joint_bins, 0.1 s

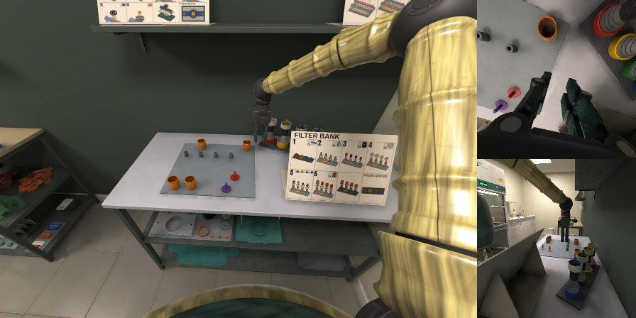R joints 133 27 25 89 -44 -58 36, 833 -288 166, 0 -1 -100, -18 -98 1, 30. Torso joints 635. Base. Head -13 40. Camera 133 -20 643, 75 -17 -64, -22 -98 0

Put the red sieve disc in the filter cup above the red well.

129 124 128 136 127 135 139 67 128 128 128 128 128 128
